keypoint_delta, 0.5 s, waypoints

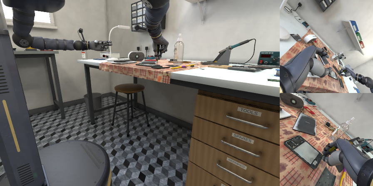R 107 41 877, 2 98 19, 56 -16 81, 0, tips 15 39 124, 25 58 126, 6 50 125, -10 43 56, -22 42 51. L -229 -49 1071, 85 0 -53, -53 0 -85, 35, tips 15 -22 124, 24 -72 125, 6 -72 125, -10 -40 66, -22 -39 59. Base. Camera 856, 0 29 96, 100 0 0

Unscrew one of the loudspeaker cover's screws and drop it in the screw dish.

R501510500500499502495501495t503518493i496485494m500499499r500500500l501499500 L501501501503500504498500496t500499500i500500500m500500500r500500500l500500499 B500500500
